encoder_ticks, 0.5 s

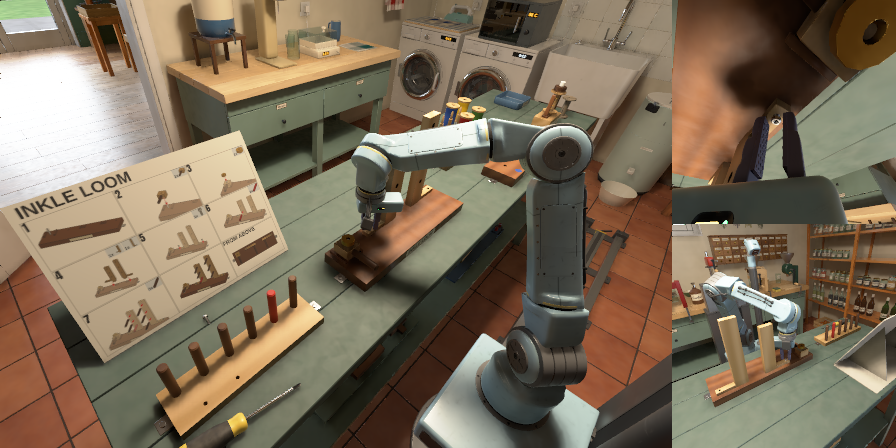R joints 41 27 67 99 -53 85 49, 515 45 58, 2 -4 -100, 66 75 -1, 18. Torso joints 274. Camera 140 576 601, 51 -57 -65, -72 -70 5
2513,2354,2806,3175,1444,3014,2609,18,274

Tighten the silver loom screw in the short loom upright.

2503,2360,2795,3164,1443,3038,2608,18,274
